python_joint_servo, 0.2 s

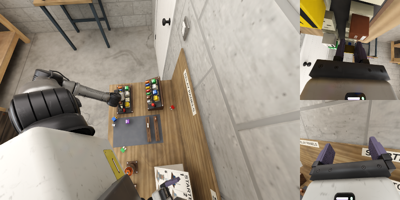R joints -59 -1 -19 135 12 39 138, 196 -156 393, 92 -11 38, -19 -97 17, 94. L joints -29 55 -29 104 -9 -63 120, 204 487 63, 29 49 -82, -87 49 -1, 28. Torso joints 586. Base. Head 56 69. Camera 191 46 906, 20 30 -93, 83 -56 0
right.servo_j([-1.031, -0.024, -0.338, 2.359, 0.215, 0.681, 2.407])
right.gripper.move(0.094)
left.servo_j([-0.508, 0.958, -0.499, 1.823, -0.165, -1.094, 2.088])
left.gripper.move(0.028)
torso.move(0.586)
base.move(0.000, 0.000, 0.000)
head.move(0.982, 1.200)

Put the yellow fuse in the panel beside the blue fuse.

left.servo_j([-0.507, 0.956, -0.499, 1.819, -0.166, -1.090, 2.088])
left.gripper.move(0.022)
head.move(0.980, 1.200)
